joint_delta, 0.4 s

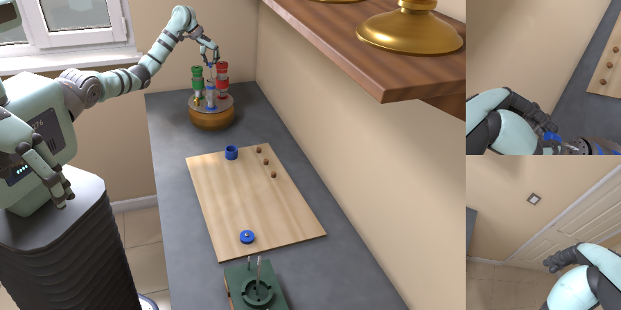R joints 124 67 -70 69 135 -121 72, 496 -261 632, 0 0 -100, 100 0 0, 81, tips 13 -10 103, 18 89 104, 3 90 105. L joints -6 67 74 73 105 -130 15, 192 752 320, 0 0 -100, -95 -30 0, 6, tips 13 -28 105, 20 -47 105, 6 -47 104. Torso joints 353. Base. Camera 841 -446 920, -33 71 -62, 91 42 0

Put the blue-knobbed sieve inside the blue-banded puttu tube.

R501498499498500499501500 L513493502497489493494494t501494498i499502499m500502500 B500500500
